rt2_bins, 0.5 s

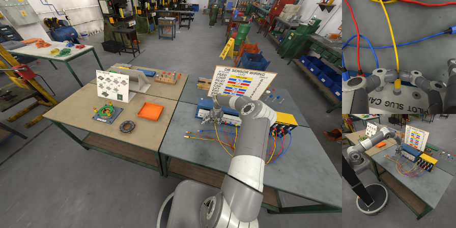R 751 -24 52, 3 -17 -98, 2 99 -17, 0, tips 0 -14 158, 30 112 167, 0 8 161, -30 105 171. Base. Camera 15 179 890, 64 19 -74, 29 -96 0

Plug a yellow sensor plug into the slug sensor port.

0 134 128 128 128 128 128 255 128 130 127 128 124 130 128 124 126 128 128 128 128 128 128
